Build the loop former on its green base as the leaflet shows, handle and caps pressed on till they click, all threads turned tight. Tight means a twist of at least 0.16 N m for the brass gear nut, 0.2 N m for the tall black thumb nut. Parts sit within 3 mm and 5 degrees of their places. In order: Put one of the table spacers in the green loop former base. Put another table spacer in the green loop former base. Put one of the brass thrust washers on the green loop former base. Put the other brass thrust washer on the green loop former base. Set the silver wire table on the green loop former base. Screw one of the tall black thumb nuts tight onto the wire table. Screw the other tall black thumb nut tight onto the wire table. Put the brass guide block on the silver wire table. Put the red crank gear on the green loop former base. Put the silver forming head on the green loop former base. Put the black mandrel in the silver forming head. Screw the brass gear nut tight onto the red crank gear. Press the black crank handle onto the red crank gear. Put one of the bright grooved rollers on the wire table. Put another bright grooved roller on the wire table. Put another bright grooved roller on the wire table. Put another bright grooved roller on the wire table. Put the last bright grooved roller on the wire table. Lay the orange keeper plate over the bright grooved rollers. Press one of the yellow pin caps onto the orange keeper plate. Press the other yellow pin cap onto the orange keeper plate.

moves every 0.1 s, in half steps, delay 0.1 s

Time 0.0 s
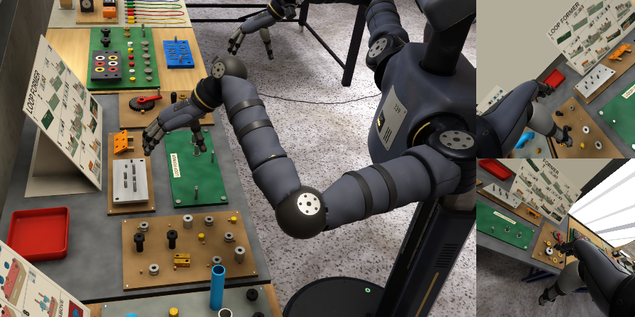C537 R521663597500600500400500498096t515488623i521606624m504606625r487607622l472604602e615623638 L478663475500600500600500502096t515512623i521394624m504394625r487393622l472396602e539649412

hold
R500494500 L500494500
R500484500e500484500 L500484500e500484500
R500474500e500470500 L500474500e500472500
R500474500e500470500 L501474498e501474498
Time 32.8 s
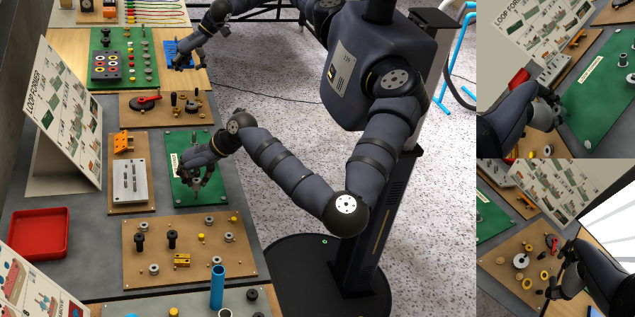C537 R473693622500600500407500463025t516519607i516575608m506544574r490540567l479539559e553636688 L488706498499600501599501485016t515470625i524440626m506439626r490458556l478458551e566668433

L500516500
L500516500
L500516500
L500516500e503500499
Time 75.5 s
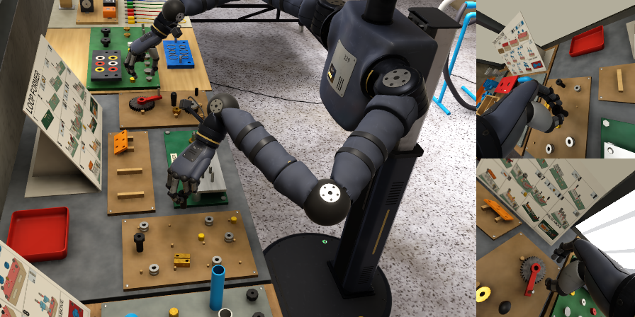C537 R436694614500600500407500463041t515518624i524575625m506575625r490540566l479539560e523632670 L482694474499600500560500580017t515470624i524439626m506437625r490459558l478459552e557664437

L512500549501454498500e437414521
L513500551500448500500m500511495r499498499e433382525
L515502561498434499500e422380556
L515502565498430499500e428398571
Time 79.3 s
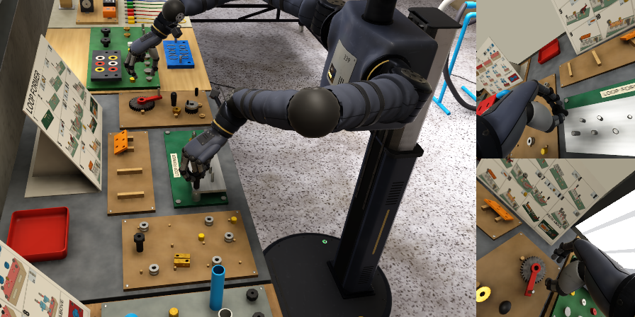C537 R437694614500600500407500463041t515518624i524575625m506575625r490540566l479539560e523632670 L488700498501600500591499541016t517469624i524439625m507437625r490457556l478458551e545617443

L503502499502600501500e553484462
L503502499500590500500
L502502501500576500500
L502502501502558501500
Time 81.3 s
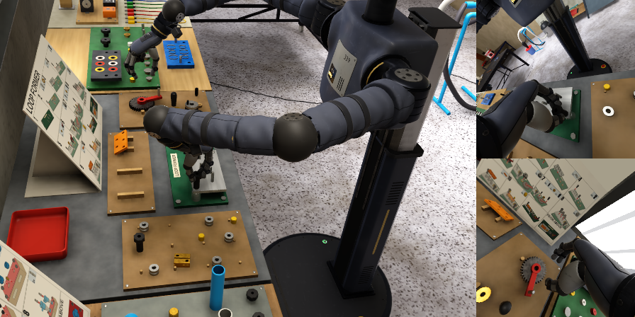C537 R437694614500600500407500463041t515518624i524575625m506575625r490540566l479539560e523632670 L489700497499600501422500437016t516470624i523439626m507438625r490457556l478458551e535635452

L500500504497610501500e464492563
L500500504498590499500
L500500504496550498500
Lt498468486i498517493
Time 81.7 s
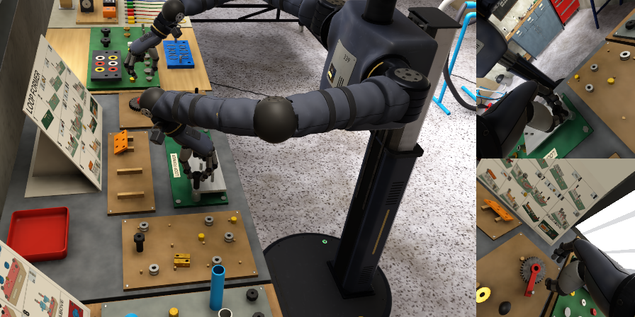C537 R436693614500600500407500463041t515518624i524575625m506575625r490540566l479539560e523632670 L488700497500600502400500506016t518470624i523439626m507438624r490457556l478458551e528634464

hold
hold
L501500503499494502500t499482494i498509497m499508497
L503500503499486502500t501498500i499500500m500501500e502498494
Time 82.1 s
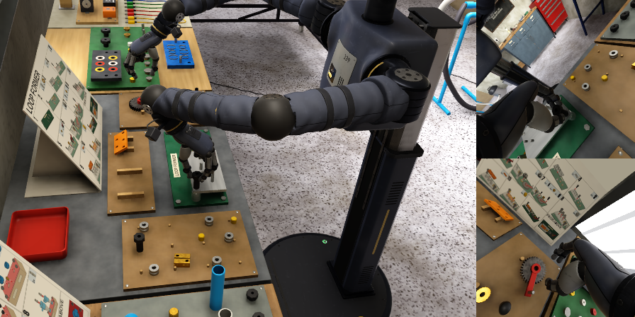C537 R436693614500600500407500463041t515518624i524575625m506575625r490540566l479539560e523632670 L488700497501600501401501513016t517470624i524440625m507438625r490457556l478458551e527634465

L501500503497468501500t501501500i499498500m500499500
L501500503498448499500t501502500i499497500m500497500
L499502502500424500500t500502500i500497500m500496500e518506462
L501502498499404502500t500504500i500493500m500494500r500501502l500501501
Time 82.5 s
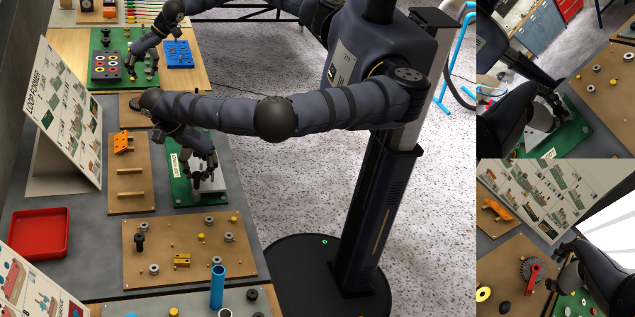C537 R437694614500600500407500463041t515518624i524575625m506575625r490540566l479539560e523631670 L489700498500600500400500491021t517473625i523437626m507436625r490457556l478458551e528634463

L502500496499392502500t499503499m500496500r500502504l500502504e545500426
R502498496 L502498494500390500500t498502499r501503505l501502506
L502498496500390500500t498500500i500499500r500501506l500500504e563496418
L501500498500390500500l501500502
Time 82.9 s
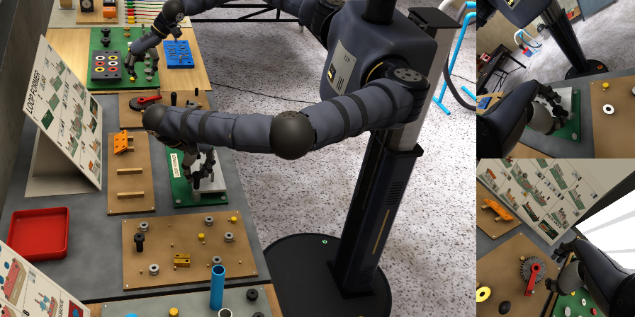C537 R437694614500600500407500463041t515518624i524575625m506575625r490540566l479539560e523632670 L489701498500600500433500426030t517476624i523430626m506431625r490459559l478460554e537635449

L500500500500390500500r500500504l500500502e573480431
R501500503 L500498500501392503500i500501500r500500502
L500498500501402503500r500500502l500500502e561466454
L500498500501410503500
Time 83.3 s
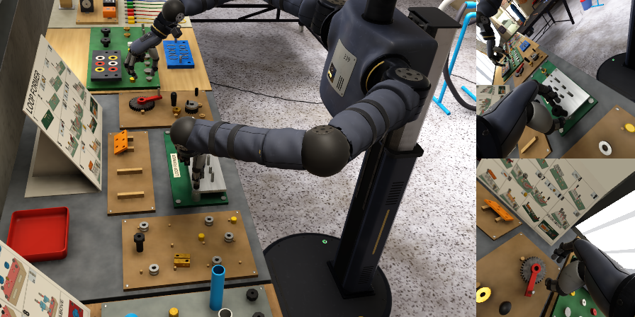C537 R437694614500600500407500463041t515518624i524575625m506575625r490540566l479539560e523632670 L489701498501600500515500401030t515476625i523431626m506431625r490460565l478460558e554629433

L500498500499422502500r500500501e526442489
L500498500499440502500l501500501
L500498500500450500500
L500500500500454500500
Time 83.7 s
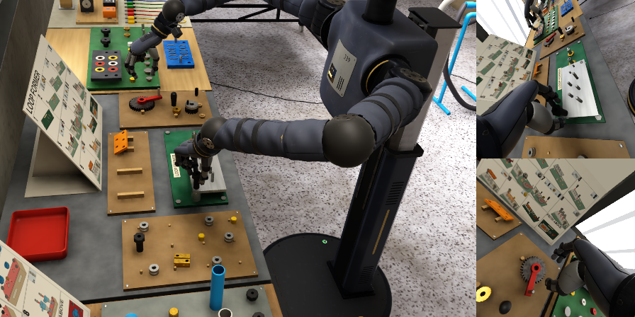C537 R437694614500600500407500463041t515518624i524575625m506575625r490540566l479539560e523632670 L488701498500600499559499419030t515476625i523431626m506431625r490459566l478460559e557621432

L502500501500456500500l500501501e496454515
L502500501500454500500e502492501
L502500501500448500500e509532484
L498500499500444500500e506556481
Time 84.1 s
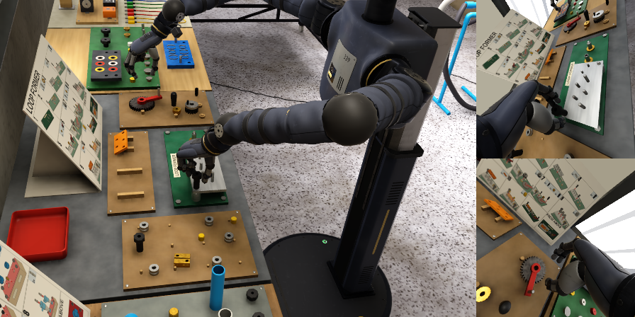C537 R437693614500600500407500463041t515518624i524575625m506575625r490540566l479539560e523632670 L489701498501600500582499443030t515476625i523431626m506431625r490459566l479461560e557613434

L496500498501442503500e503562484
L498500499499428502500
L500500500500410500500
L498498504500400500500
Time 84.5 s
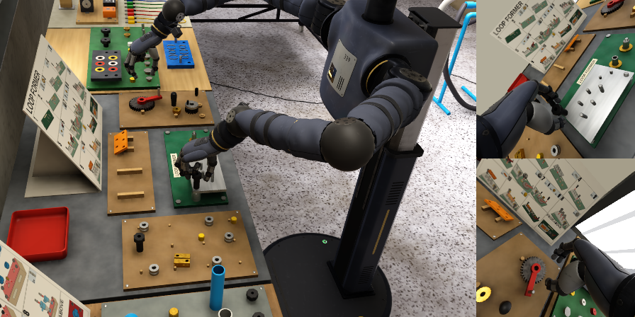C537 R437693614500600500407500463041t515518624i524575625m506575625r490540566l479539560e523631670 L489701498500600500600500493030t515476625i523431626m506431625r490459566l479461560e554626433

L499498502500394500500e430512557
L499500502498392499500
L500500500498390499500e425502579
L500500500498390499500
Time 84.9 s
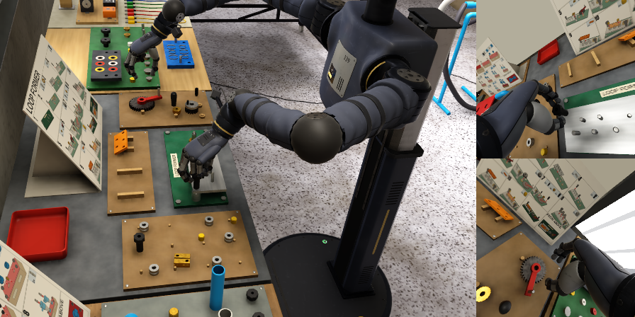C537 R437694614500600500407500463041t515518624i524575625m506575625r490540566l479539560e523632670 L488700498500600501582500557030t515476625i523431626m506431625r490459566l479461560e544628442

L500500500498392499500e445512572
L504504502499392497500e450490576
L502500501499392497500e457456580
L499496502499418497500e471456562
